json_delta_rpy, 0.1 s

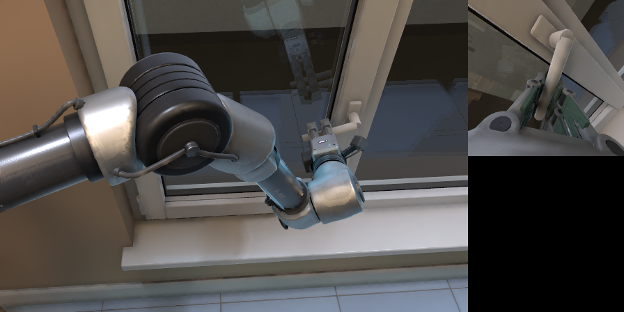R 1038 -338 740, 81 49 -31, -8 -43 -90, 16. Camera 368 -556 1434, 54 37 -75, 56 -83 0

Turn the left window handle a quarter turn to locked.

{"arm": {"position": {"x": 1.7, "y": -2.3, "z": -4.5}, "rotation": {"roll": -3.4, "pitch": -2.7, "yaw": 0.1}, "grip": 0.00}}
